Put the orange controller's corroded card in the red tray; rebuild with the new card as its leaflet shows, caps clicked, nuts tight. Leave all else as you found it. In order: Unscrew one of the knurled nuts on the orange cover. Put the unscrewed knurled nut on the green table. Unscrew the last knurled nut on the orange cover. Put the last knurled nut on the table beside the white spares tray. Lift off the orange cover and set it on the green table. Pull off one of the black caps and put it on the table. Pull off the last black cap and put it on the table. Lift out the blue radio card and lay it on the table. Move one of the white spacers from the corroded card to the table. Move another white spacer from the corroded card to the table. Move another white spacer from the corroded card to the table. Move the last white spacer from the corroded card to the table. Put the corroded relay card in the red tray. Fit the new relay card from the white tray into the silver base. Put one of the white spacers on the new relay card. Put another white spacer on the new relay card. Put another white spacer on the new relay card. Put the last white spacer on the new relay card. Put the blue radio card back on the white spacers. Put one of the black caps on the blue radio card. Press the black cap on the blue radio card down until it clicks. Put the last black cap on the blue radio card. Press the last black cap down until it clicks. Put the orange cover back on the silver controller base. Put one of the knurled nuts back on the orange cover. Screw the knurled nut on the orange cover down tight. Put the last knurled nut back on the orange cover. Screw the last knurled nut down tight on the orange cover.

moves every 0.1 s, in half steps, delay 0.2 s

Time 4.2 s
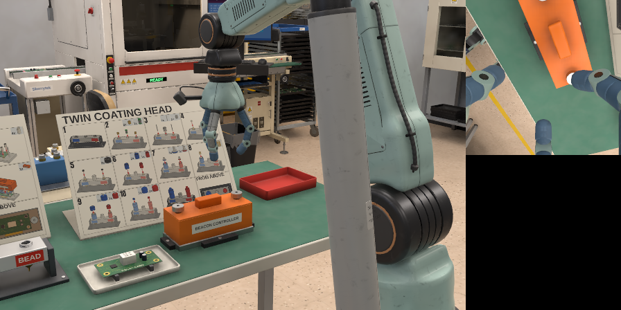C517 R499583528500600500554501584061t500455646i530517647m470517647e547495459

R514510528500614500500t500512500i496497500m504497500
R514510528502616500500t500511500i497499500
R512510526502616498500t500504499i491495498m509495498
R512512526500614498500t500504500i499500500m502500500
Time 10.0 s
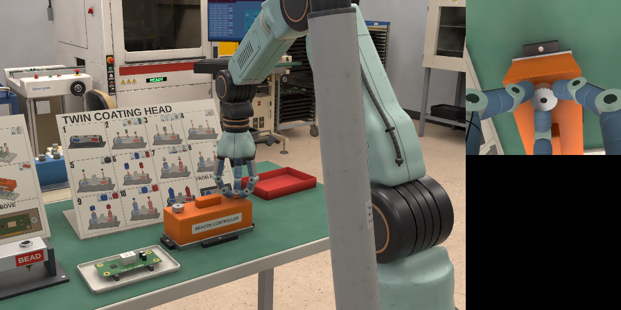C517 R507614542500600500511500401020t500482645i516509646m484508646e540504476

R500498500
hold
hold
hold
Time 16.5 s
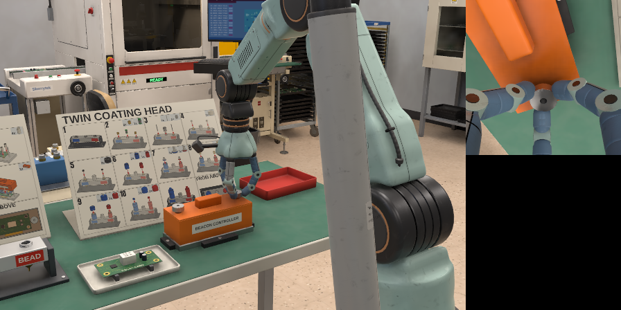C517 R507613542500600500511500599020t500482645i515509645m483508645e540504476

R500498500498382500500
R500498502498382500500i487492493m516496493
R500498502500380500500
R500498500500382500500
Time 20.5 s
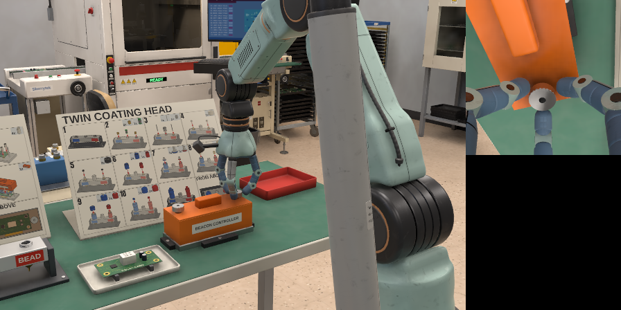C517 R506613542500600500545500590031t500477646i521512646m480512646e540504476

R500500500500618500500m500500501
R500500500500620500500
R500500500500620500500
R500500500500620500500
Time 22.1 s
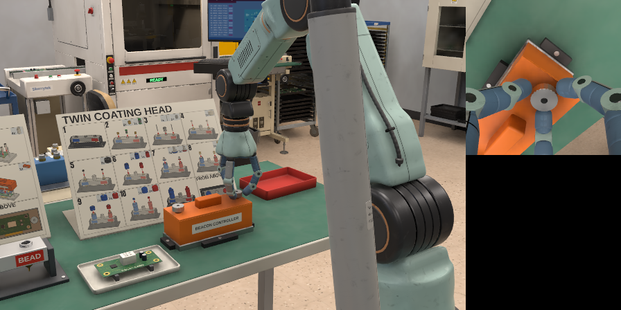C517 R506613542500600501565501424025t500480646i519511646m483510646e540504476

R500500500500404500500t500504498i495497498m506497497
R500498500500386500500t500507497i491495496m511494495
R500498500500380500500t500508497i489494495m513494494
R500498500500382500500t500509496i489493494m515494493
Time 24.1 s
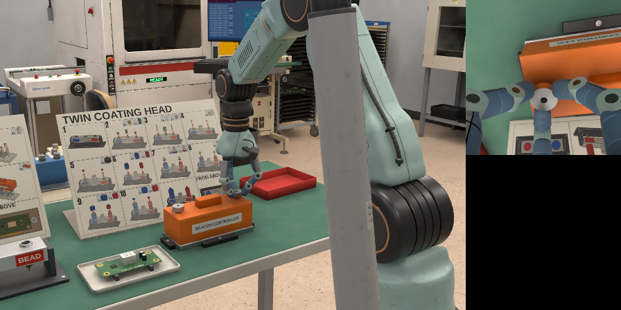C517 R507613542500600500401500488020t500483645i516508645m484508646e540504476

R498498500500380500500
R500498498500380500500i485495493m515494492
R500498498500380500500
R500498498500380500500
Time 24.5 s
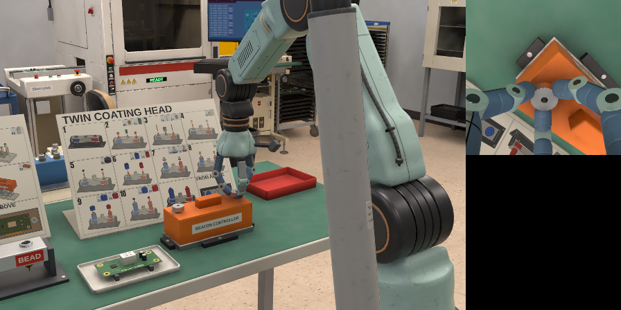C517 R507613542500600500447500415020t500483645i517508645m485509646e540504476

R500498500500388500500
R500498500500430500500
R500498500500476500500
Rt500508496i488495494m514495493
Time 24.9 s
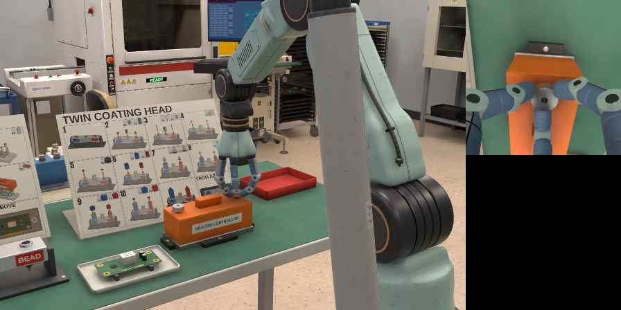C517 R506613542500600500527500404020t500483645i516509645m484508646e540504476

Rt500506498i491496496m512497495
hold
Ri490496496
hold
R500496498
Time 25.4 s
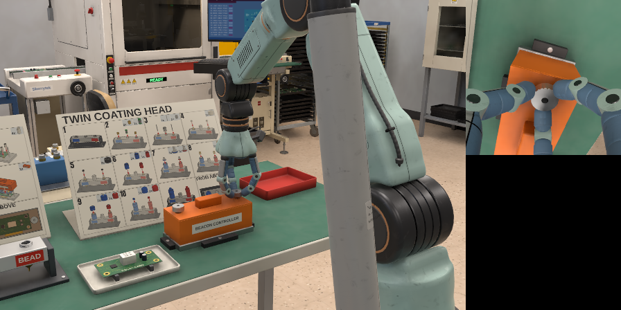C517 R506613542500600500531500405020t500483646i517510646m484509646e540504476

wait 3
R502498500500508500500t500503499i494498498m506498498
R502498500500522500500t500500499i499500500m500499500
R500498500500560500500t500498500i502501500m498501500
R500498500500598500500t500496500i503502500m497502500
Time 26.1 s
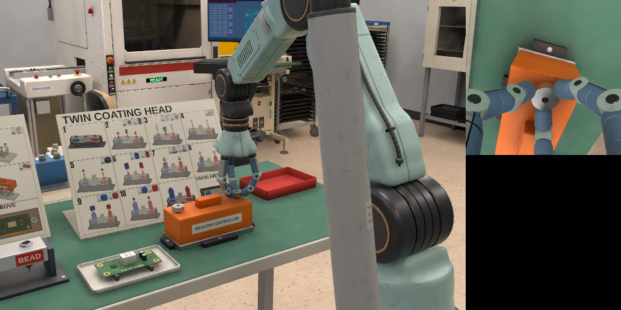C517 R507613542500600500526500404021t500483646i517510646m484510647e540504476

R500500500500614500500
R500500500500616500500m498501500
R500500500500620500500t500498500
R500500500500620500500
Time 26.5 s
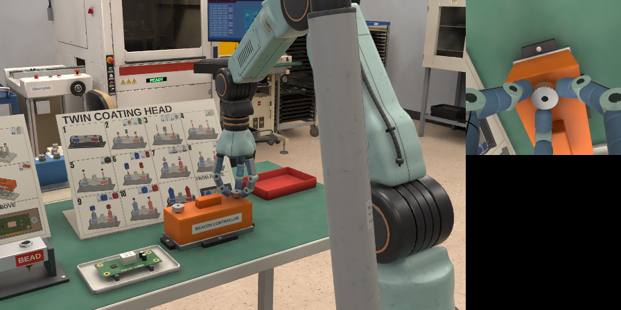C517 R507613542500600500456500410028t500479646i520511646m481511647e540504476

R500500500500618500500t500498501m499500500
R500500500500618500500
R500500500500620500500
R500500500500620500500
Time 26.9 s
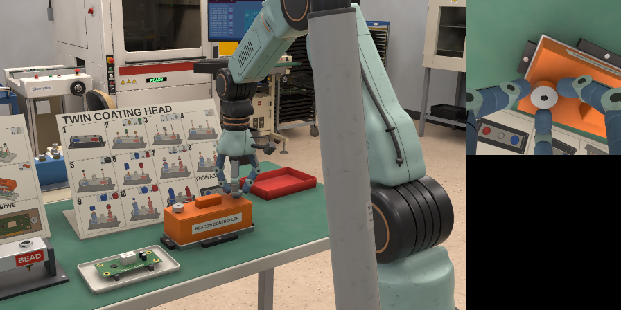C517 R507612542500600500402500478030t500477646i520511646m480511647e540504476

R500500500500618500500m500501500
R500500500500618500500
R500500500500618500500
R500500500500618500500
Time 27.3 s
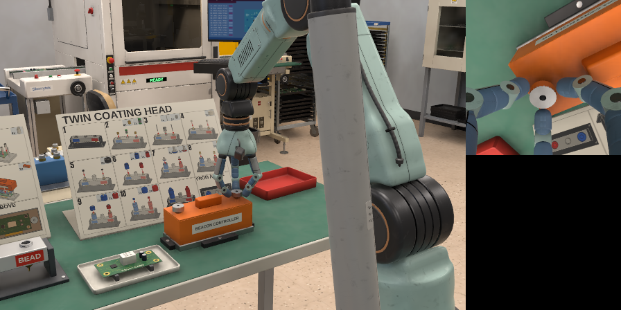C517 R507612542500600500422500563031t500476647i520511646m480512647e540504476

R500500500500620500500
R500500500500620500500
R500500500500620500500
R500500500500618500500
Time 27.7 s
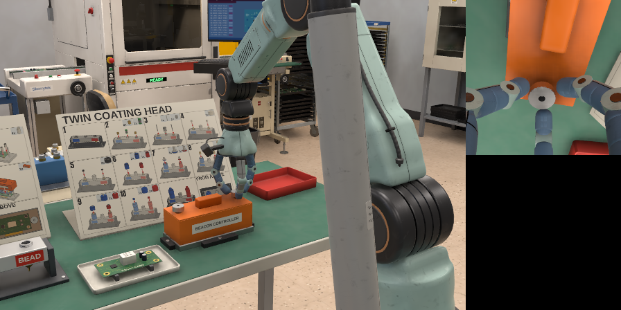C517 R507612542500600500501500600031t500476647i520511646m480512647e540504476

R500500500500618500500
R500500500502620500500
R500500500502620500500
R500500498500618500500
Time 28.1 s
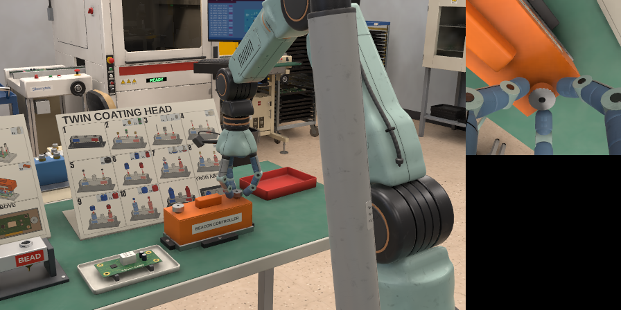C517 R507613542500600500579500561031t500476647i520511646m480512647e540504476

R500500500500618500500
R500500500500620500500
R500500500500618500500
R500500500500610498500
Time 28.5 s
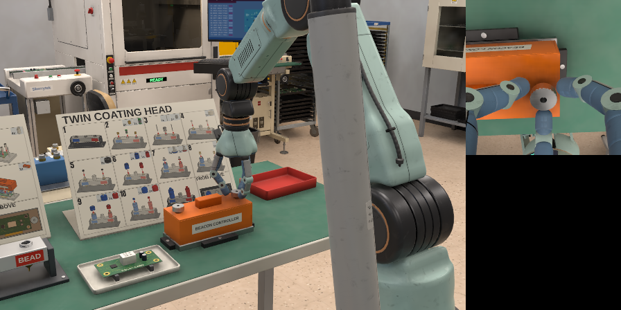C517 R507613542500600500597500476031t500476647i520511646m480512647e541504476

R500500500500570498500
hold
hold
R500500500500500500500
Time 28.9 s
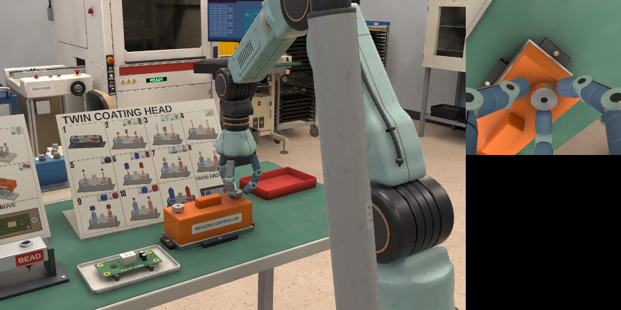C517 R507613542500600500564500423031t500476647i520511646m480512647e540504476

hold
Rt500506500i496498501m504497500
R500500500500498500500
R500502500500494500500i496498500m504497500
R500502500500490502500t500503498i496498498m503498498
R500502500500482502500t500507496i491495495m509495495
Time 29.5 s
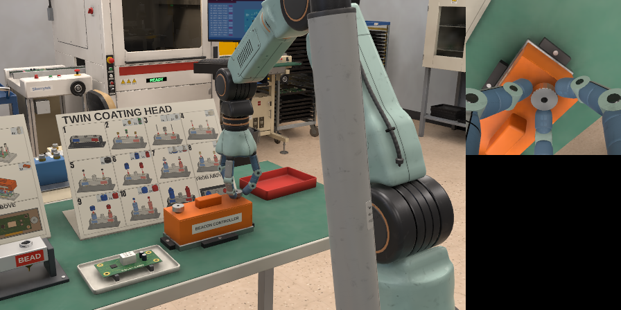C517 R507613542500600500564500423024t500481647i518510647m482510647e540504476

R500500500500444500500t500511495i486492492m514492492
R500500500500404500500t500511495i485491492m516492492
R500500500500386500500t500511495m517493492
R500498500500382500500
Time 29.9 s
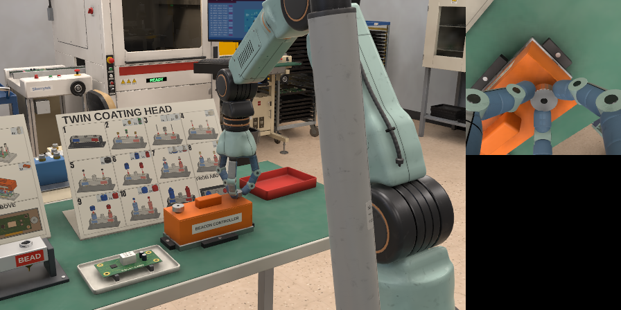C517 R507613542500600500585500447020t500483646i516510646m483508646e540504476

R500498500500380500500
R500498500500380500500
R500498502500382500500
R500498502498380500500
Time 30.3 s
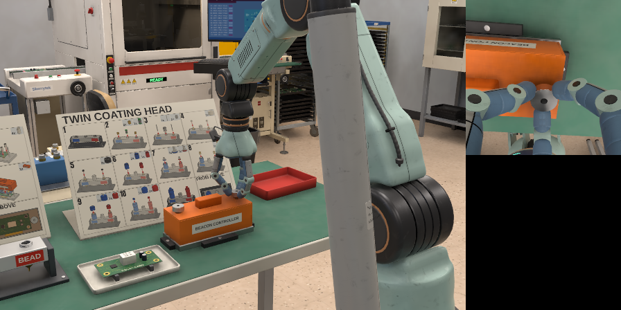C517 R506613542500600500594500533020t500483646i515509646m483508646e540504476

R502498502498380500500
R502498502500382502500
R500498502500380502500
R500498502500380500500
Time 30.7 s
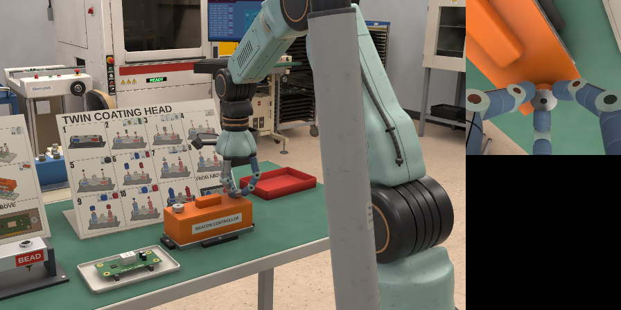C517 R507613542500600500533500594020t500483646i516509646m483508646e540504476

R500498502500382500500
R500498502500382500500m517495492
R498498502500380500500
R498498502500380500500
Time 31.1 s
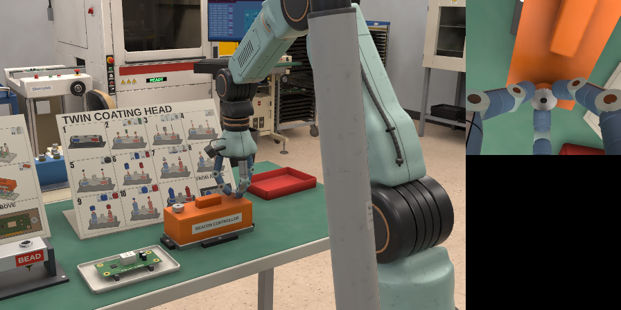C517 R507613542500600500447500585020t500483646i516509646m484508646e540504476

R498498502500382500500
R498498502500382500500
R498498500500380500500
R498498500500380500500
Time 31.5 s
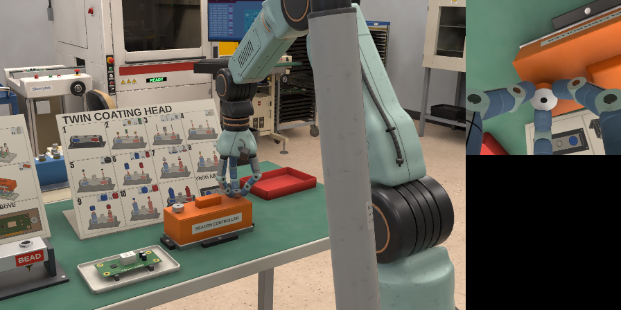C517 R507613542500600500401500511020t500483646i516508646m484509646e540504476

R498498500500382500500
R498498500500382500500
R498498500498380500500
R498498500498382500500
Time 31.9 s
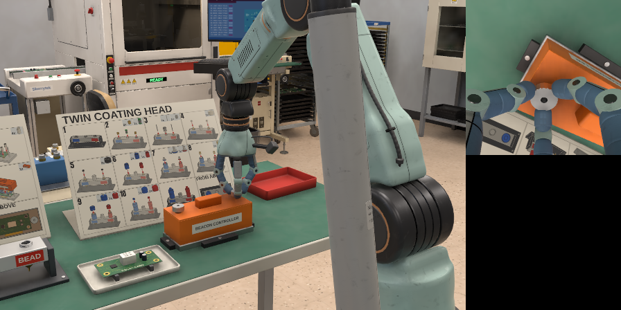C517 R507613542500600500430500429020t500483646i516508646m484509646e540504476

R500498500500382500500
R500498498500388502500
R500498498500432500500
R500500500500476500500
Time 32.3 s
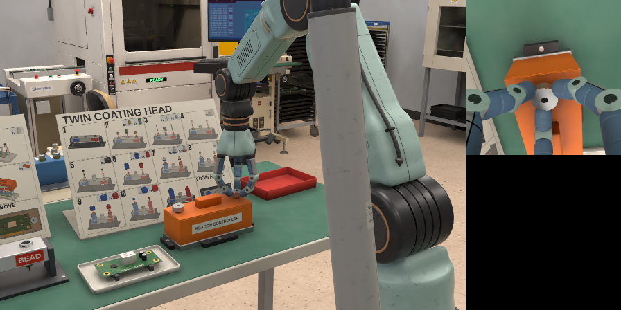C517 R507613542500600500511500401020t500483646i516508646m484509646e540504476

hold
hold
R500498500500506500500t500508496i488494494m512495494
R500498500500516500500t500503499i496498498m504498498
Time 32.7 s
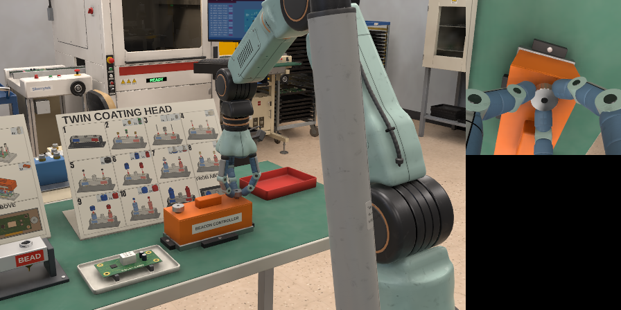C517 R507613542500600500531500405020t500483646i516508646m484509646e540504476

R500498500500556500500t500499500i501501500m499500500
R500500498500596500500t500497500i502502500m497501500
R500500498500616500500t500496500i502502500m497501500
R500500500500618500500
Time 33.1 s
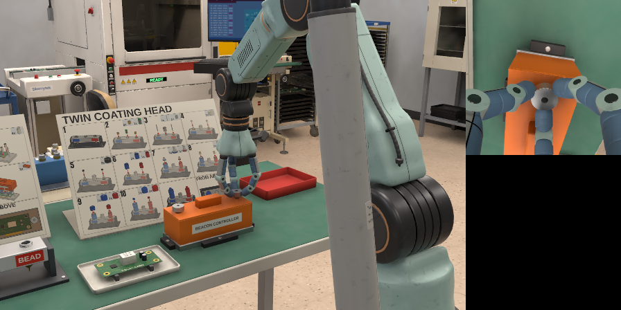C517 R507612542500600500501500400023t500482646i519509647m483510646e540504476

R500500500500620498500
R500500500500618498500t500499500i501501500m499501500
R500500500500618500500t500498500m499501500
R500500500502618500500m499501500
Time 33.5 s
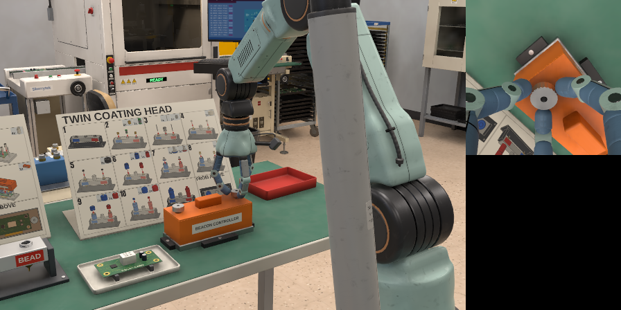C517 R507612542500600500423500436028t500478646i520511647m481511646e540504476

R500500500500620500500
R500500500500618500500i500501500
R500500502500620500500m499500500
R500500500500618500500
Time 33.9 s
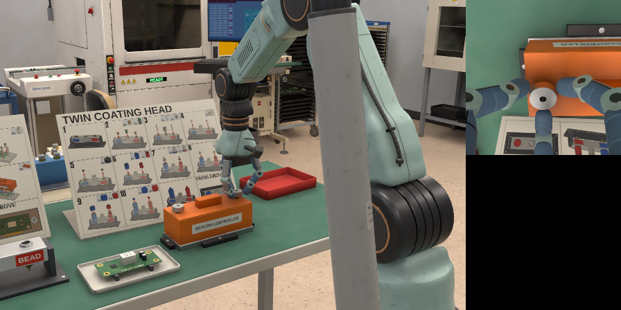C517 R507612542500600500402500521031t500477646i520511647m480512646e540504476

R500500500500618500500
R500500500500618500500
R500500500500618500500
R500500500500618500500
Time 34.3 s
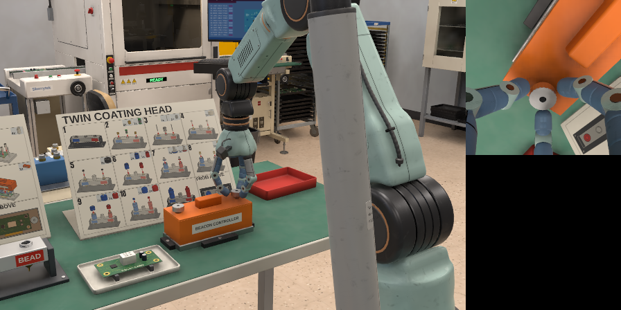C517 R507612542500600500455500589031t500477646i520512647m479512646e540504476

R500500500500618500500
R500500500500610500500
R500500500500568500500
R500500500500524498500
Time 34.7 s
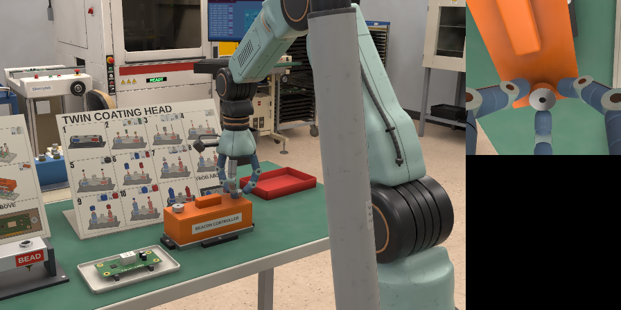C517 R506613542499600499541501591031t500477646i520512647m479512646e540504476

hold
hold
hold
hold
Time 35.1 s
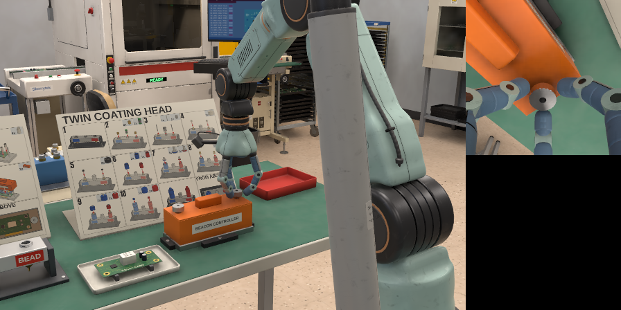C517 R507613542500600499559500581031t500477646i520512647m479512646e540504476

hold
R500502500
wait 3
R500500500502500502500t500504500i496497500m504498500
R500498498502498502500
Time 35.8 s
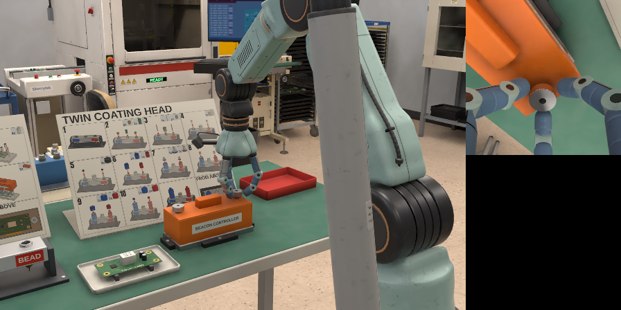C517 R507613542500600499558500581031t500477646i520512647m479512646e540504476

R500498498500494500500t500504500i496497500
R500500500500484500500t500499500i499499500m501500500
R500502500500446500500t500503499i495497498m505497498
R500500500500406500500t500507497i490494495m510494495
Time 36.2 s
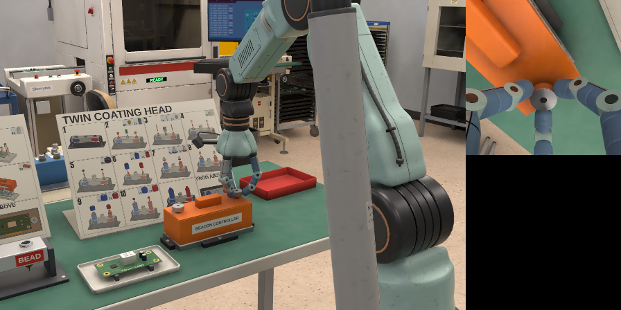C517 R506613542499600500553500585024t500480646i517510647m482510646e541504476

R500500500500386500500t500509496i488493493m512493494
R500500500500382500500t500509496i488492493m513494493
R500498500500382500500t500510495i487492492m515493492
R500498500500382500500i486492492m516493492
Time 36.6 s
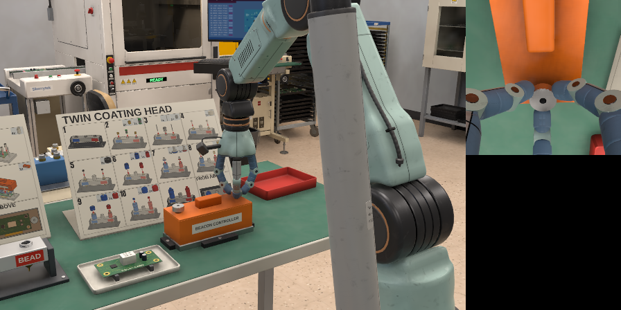C517 R507613542499600500477500597020t500482645i515509646m483508646e540504476

R500498500500380500500t500510495
R500498500500382500500
R500498500500380500500
R498498502500380500500
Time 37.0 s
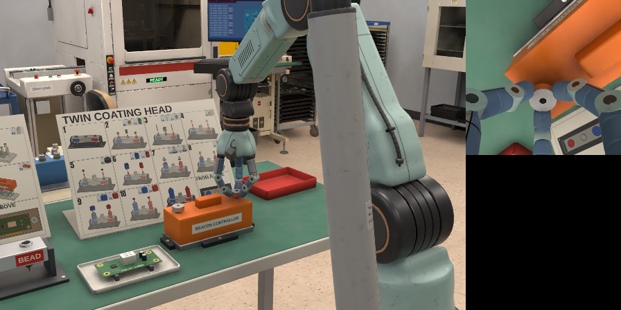C517 R507613542499600500410500543020t500482645i515509646m483508646e540504476

R498498502500382500500
R500498500500380500500
R500498500500380500500
R500500500500382500500
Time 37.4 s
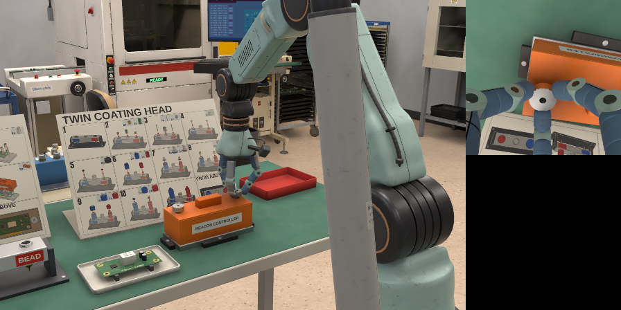C517 R507613542500600500410500456020t500482645i515508646m484508645e540504476

R500500500500382500500
R498500500500382500500
R498496500500382500500
R500492500500390500500
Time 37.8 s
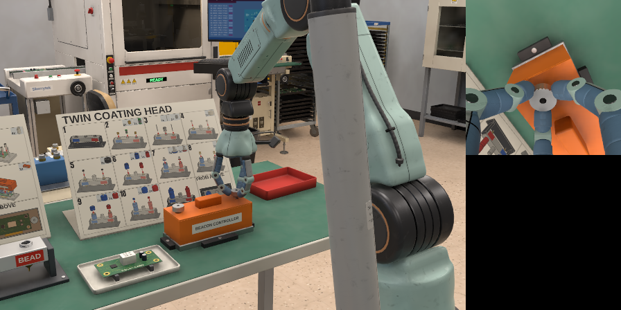C517 R507613542500600500478500402020t500482645i515508646m484509645e540504476

R500492500500430500500
R500496500500476500500
Rt500508497i488494494m512494494
Rt500506498i490495496m509496496
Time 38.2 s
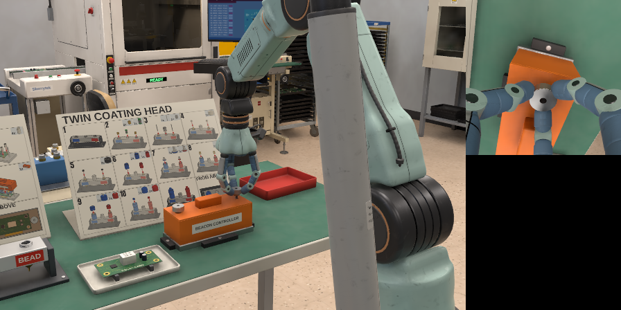C517 R506611542500600500531500405020t500482645i516508646m484509645e540503476

R500498500
R500490500t500507497
R502482502500506500500i489495495
R514484504500544500500
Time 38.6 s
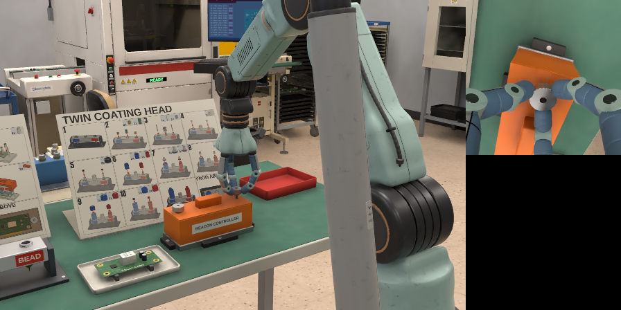C517 R506610542500600500531500405021t500482646i516508646m484509646e541503475

R526490508500584500500
R530498512500604500500i489495494m510495495
R532508512500610500500t500509496i487494493m512494494
R532516512500610498500t500510496i485493492m514493493
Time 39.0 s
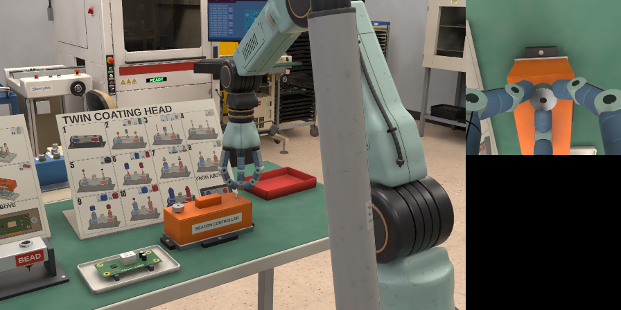C517 R511608544500600500479500402021t500482645i516508646m484509646e543502475

R532518512500610498500t500511495
R532520510500608498500
R534524510500610500500m514492492
R532526512502608500500
